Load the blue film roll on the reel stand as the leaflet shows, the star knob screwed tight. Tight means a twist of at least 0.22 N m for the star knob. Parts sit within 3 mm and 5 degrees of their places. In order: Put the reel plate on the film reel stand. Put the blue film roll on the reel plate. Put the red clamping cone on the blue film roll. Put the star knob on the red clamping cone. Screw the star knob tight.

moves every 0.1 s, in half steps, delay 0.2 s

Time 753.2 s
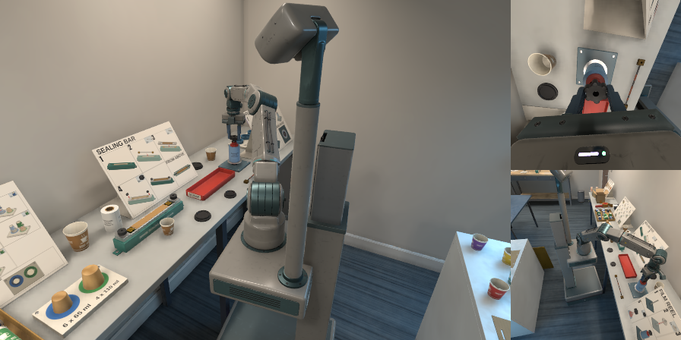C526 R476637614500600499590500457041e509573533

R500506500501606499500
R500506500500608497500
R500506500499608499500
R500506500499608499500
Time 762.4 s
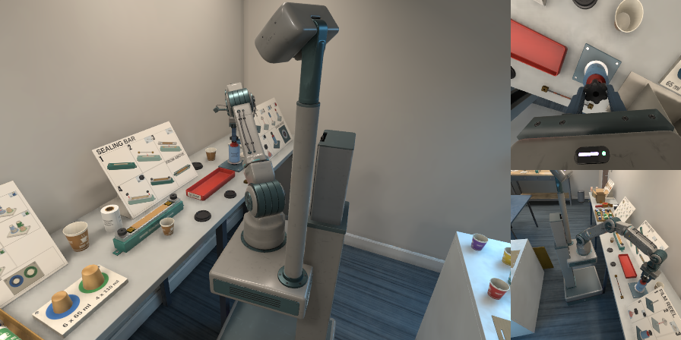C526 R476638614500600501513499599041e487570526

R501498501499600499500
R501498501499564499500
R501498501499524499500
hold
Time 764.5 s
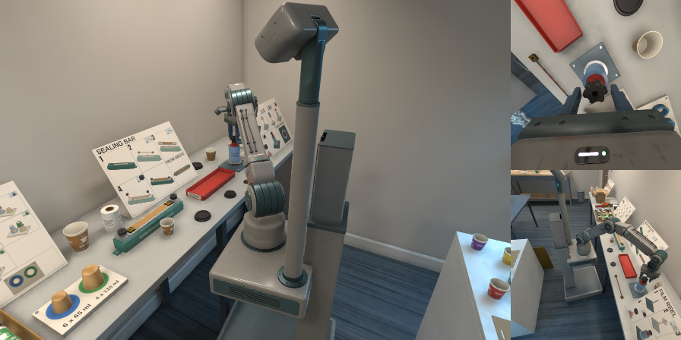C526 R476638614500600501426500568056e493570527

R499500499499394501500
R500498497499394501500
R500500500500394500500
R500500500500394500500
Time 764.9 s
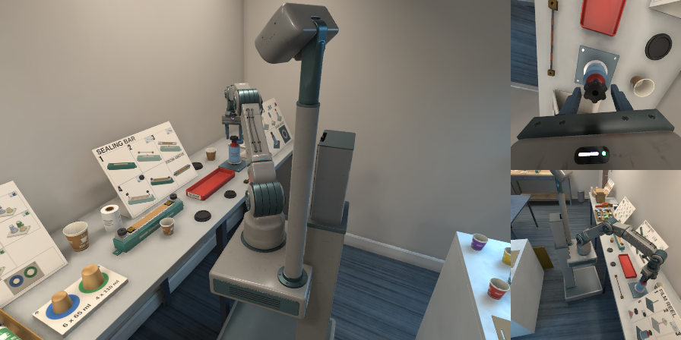C526 R476638614499600500400499494056e498570529

R500500500499394501500
R500500500499394501500
R500500500501394501500
R499500499501394501500
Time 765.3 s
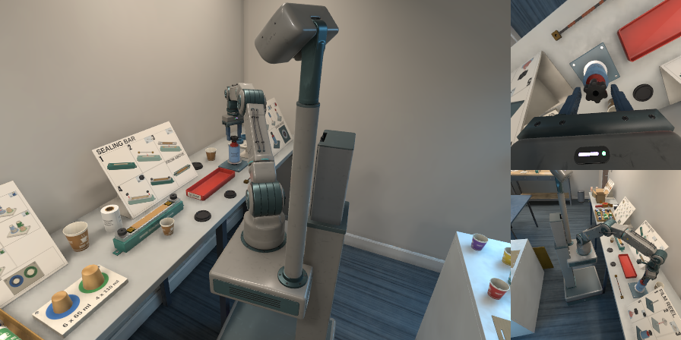C526 R476638614499600500435499424056e501570530

R500500500500394500500
R500500500500394500500
R500500500499392501500
R501500499499392501500e524510510
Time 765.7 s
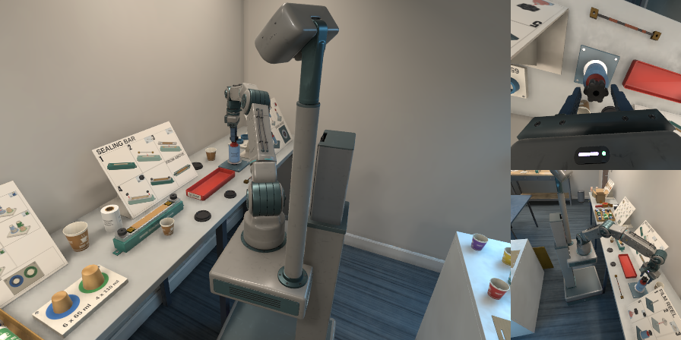C526 R476638614499600500520500402056e505571531

R500500500500394500500
R500500500500394500500
R499500499500402500500
R500500500500440500500
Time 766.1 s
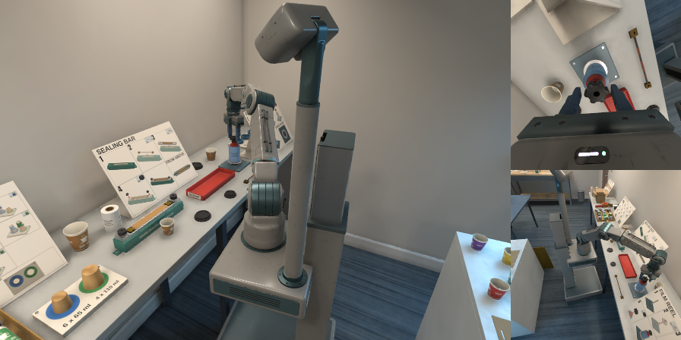C526 R476638614500600499579499439056e509573533

R500498500500478500500
hold
R500500500500500500460
R500500500501502501460
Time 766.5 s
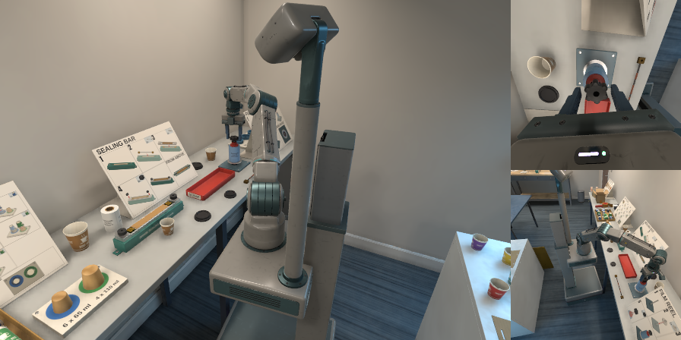C526 R476638614501600499596499473056e510574533

R500500500501502501460
R497500500500500500490
R497500500500508500490
R497500500500544500490
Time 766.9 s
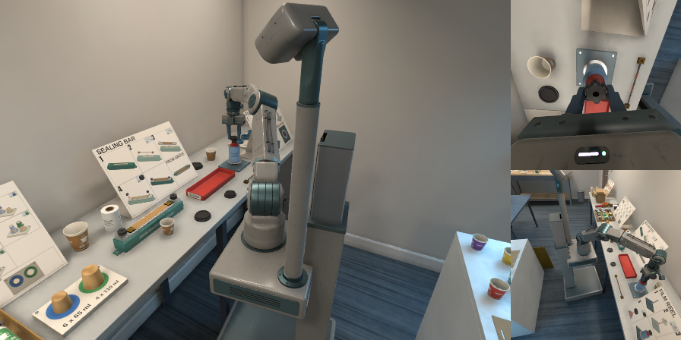C526 R476638614501600500596499472041e510573533

R497500500500584500500
R497500500500604500500
R497500500500608500500
R499500501501608499500
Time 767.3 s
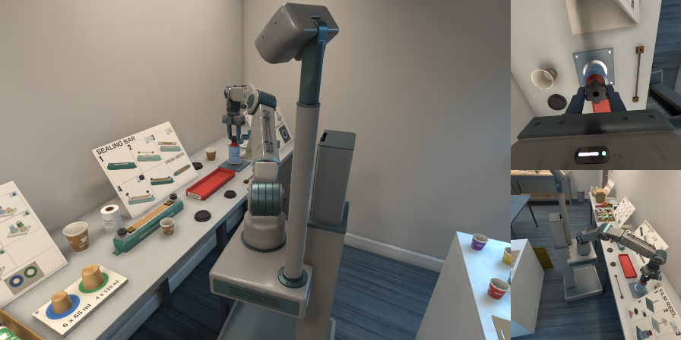C526 R476638614500600499576499435041e508572532

R499500501501608499500
R499500501501608499500
R499500501501608499500e487496496
R497500503501608499500
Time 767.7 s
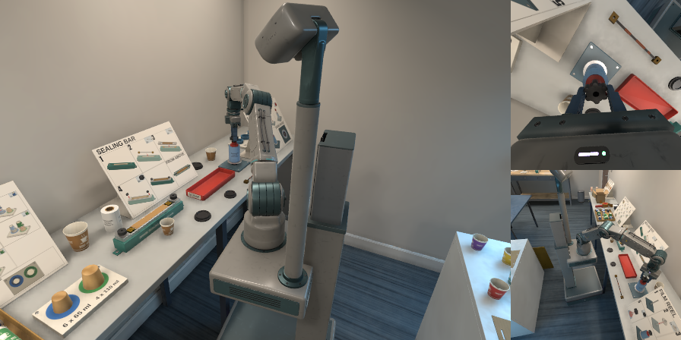C526 R476638614499600499506499400041e504571530

R497500503501608499500
R497500503501608499500
R497500503501608499500
R497500503501608499500
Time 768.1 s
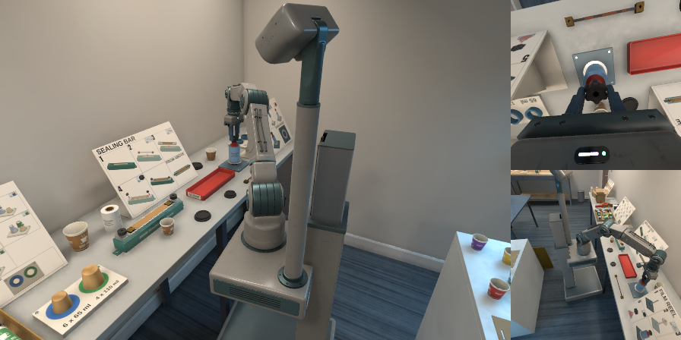C526 R476638613499600500432499427041e501570529

R499500504501608499500
R499500504500608497500
R500500503500608497500
R500500503501608499500
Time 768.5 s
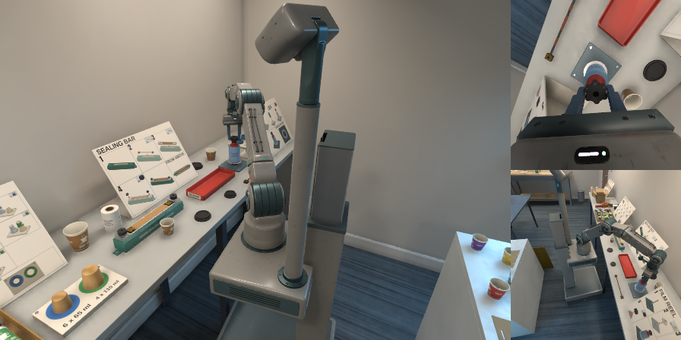C526 R476638613499600500400499498041e496570528

R500500503500608497500
R500500503500608497500
R500500503500608497500
R500500503500608497500e483504500
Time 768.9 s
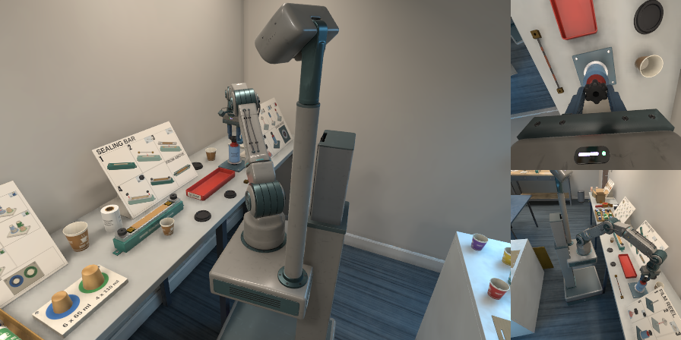C526 R476638613499600500429499571041e492570527

R500500503500608497500
R501500501500608497500
R501500501500608497500
R501500501499608499500
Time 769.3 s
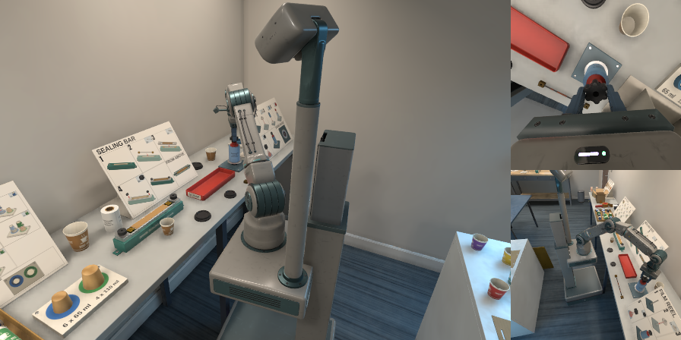C526 R476638614500600501502499600041e488570526

R501500501499602499500
R501500501499564499500
hold
R501500501499504499500
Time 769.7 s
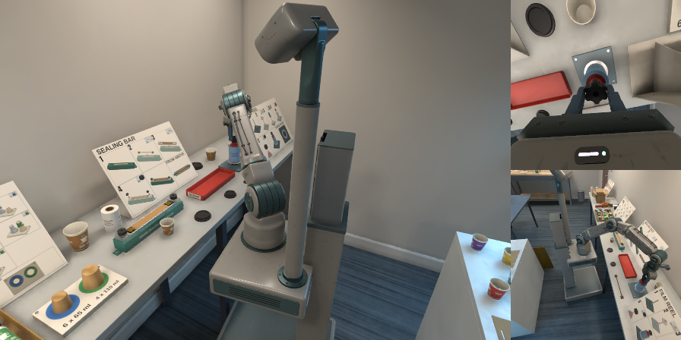C526 R476638614500600501569500572041e484572526

hold
hold
R501500501499500499515
hold
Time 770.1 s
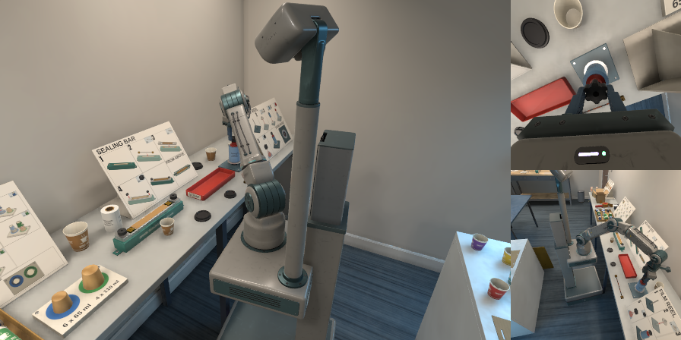C526 R476638614500600500572500569041e484572526

hold
hold
R500500500500492500500
R500500500500454500500
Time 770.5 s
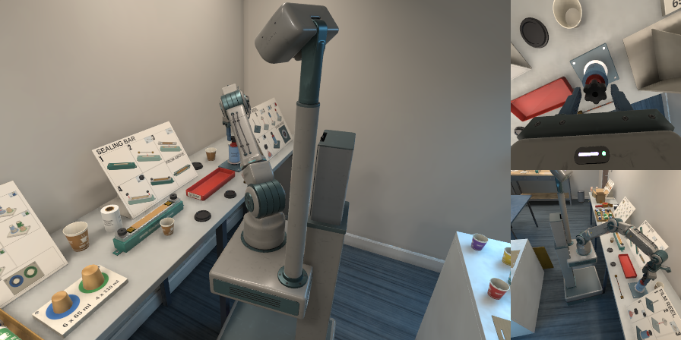C526 R476638614501600500572500569056e484572526

R500498500500416500500
R500498500500398500500
R500500500499394501500
R499500499499394501500
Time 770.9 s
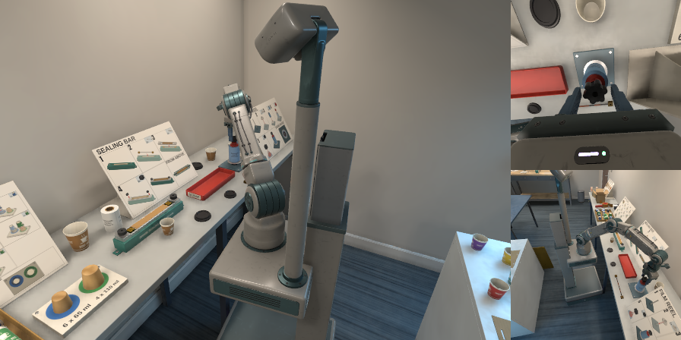C526 R476638614501600500528499596056e486571527

R501500499500394500500
R500500500500394500500
R500500500499394501500
R500500500499394501500
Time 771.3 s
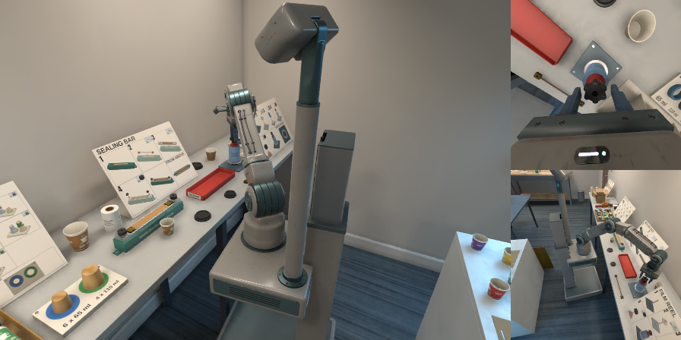C526 R476638614501600501450500587056e490570527

R499500499500394503500
R499500499501394501500e527496505
R500500500500392500500
R500498500500392500500
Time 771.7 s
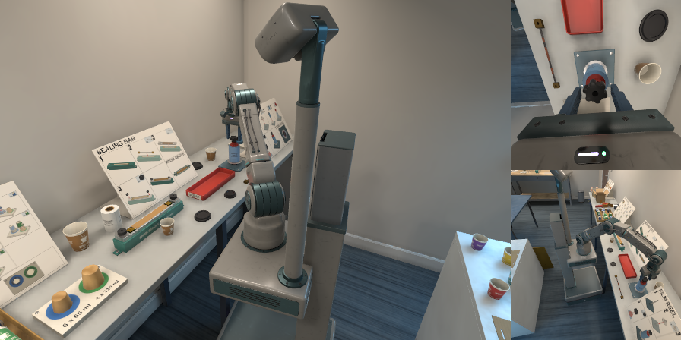C526 R476638614500600501403499524056e495569528

R500500500499394501500
R500500500499394501500
R500500500500394500500
R499500499500394500500
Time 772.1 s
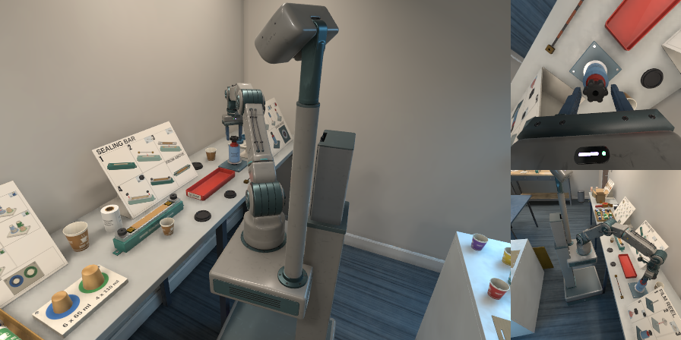C526 R476638614499600500416499446056e500570529

R499500499500394500500
R500500500500394500500
R500500500499394501500
R500500500499394501500
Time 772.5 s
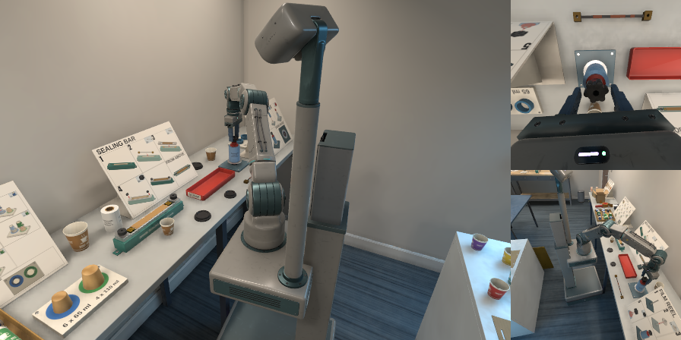C526 R476638614500600500481500402056e503571530

R500500500501394501500
R500500500501394501500e525506506
R501498499500394500500
R501500501499394501500
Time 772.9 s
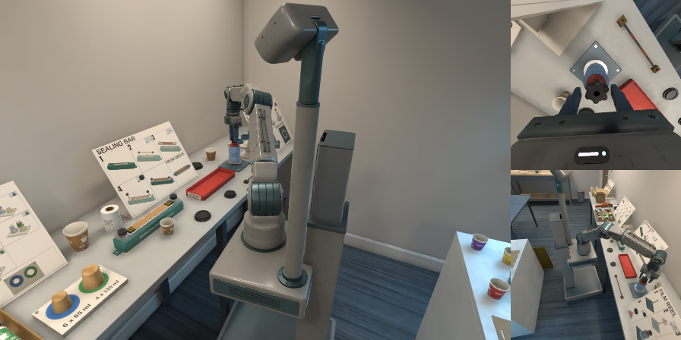C526 R476638614500600500557500418056e508572532

R499500499499402501500
R499500499500438500500
hold
hold
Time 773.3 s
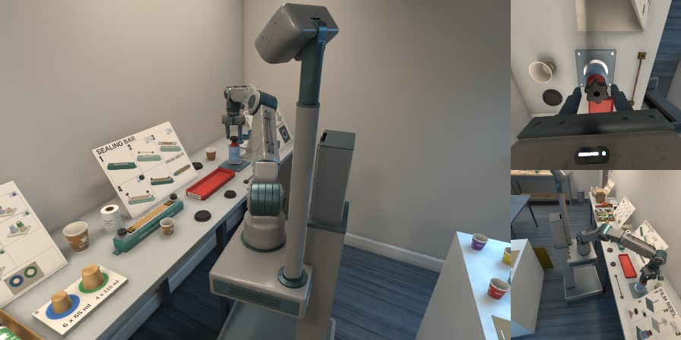C526 R476638614500600499596499471056e511574533

R500500500500500500460
R500500500500500500460
R497500500500500500460
hold
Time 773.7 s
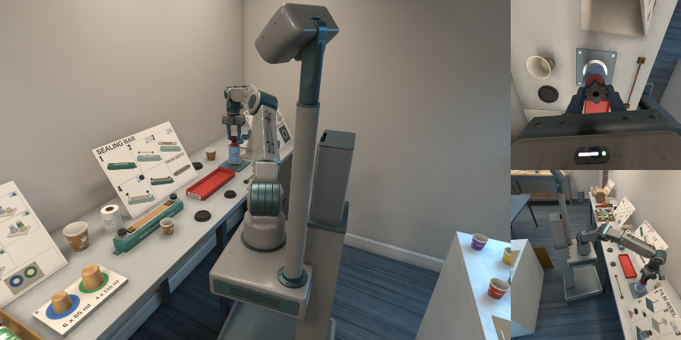C526 R476638614501600499596499472041e511574533

R499500501500508500500
R499500501500546500500
R499500501500586500500
R499500501500604500500
R499500501501606499500
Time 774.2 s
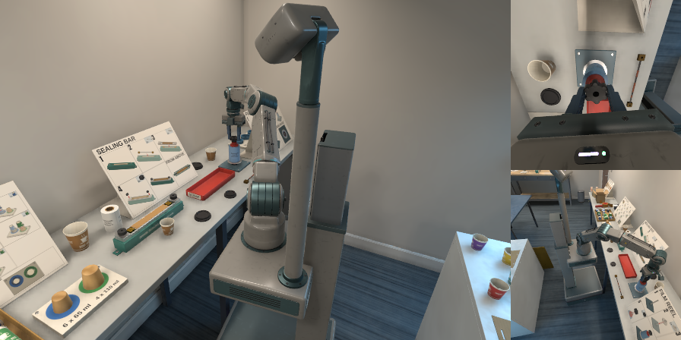C526 R476638614500600499587499451041e509573533

R499500501501608499500
R499500501501608499500
R499500501501608499500
R499500501500608497500
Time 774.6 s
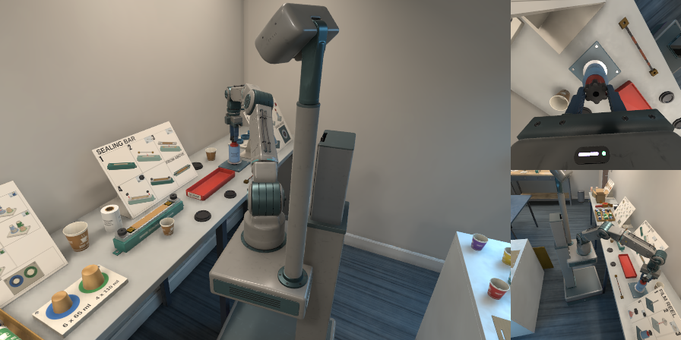C526 R476638614499600499526499403041e505571531

R499500501500608497500e485496495
R499500501500608497500
R499500501501608499500
R499500501501608499500
